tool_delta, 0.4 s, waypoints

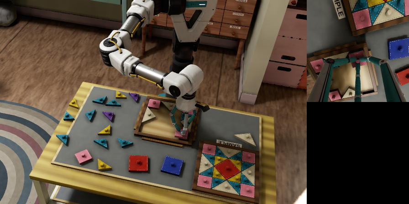R 174 1117 1002, 0 100 0, -85 0 -53, 9, tips 0 -11 198, 9 6 199, -9 5 199. Base. Camera 1992, 3 69 72, 100 -5 0

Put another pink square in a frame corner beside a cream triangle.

R504498513499499499496t500514495i480489491m520489491 B500500500
